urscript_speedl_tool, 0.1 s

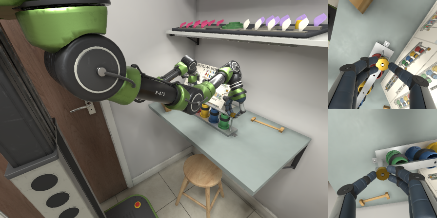R 340 491 716, 0 100 2, -46 -2 89, 22, tips 0 -21 145, 12 17 146, -12 19 146. L 164 488 994, -1 100 -2, 56 2 83, 21, tips 0 21 144, 12 -18 146, -12 -16 145. Base. Camera 1484, -4 52 85, 100 8 0

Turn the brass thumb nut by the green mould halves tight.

speedl(in_tool([-0.001, 0.007, -0.004, 0.00, -0.01, -2.02]), a=5) # right
rq_move(198) # right
set_thumb([0.000, -0.012, 0.000]) # right
set_index([0.000, 0.013, 0.001]) # right
set_middle([0.000, 0.011, 0.000]) # right
speedl(in_tool([0.005, 0.002, 0.001, 0.00, 0.01, -1.99]), a=5) # left
rq_move(208) # left
set_thumb([0.000, 0.000, 0.000]) # left
set_index([0.000, -0.010, 0.001]) # left
set_middle([0.000, -0.010, 0.000]) # left
set_base([0.000, 0.000, 0.00])
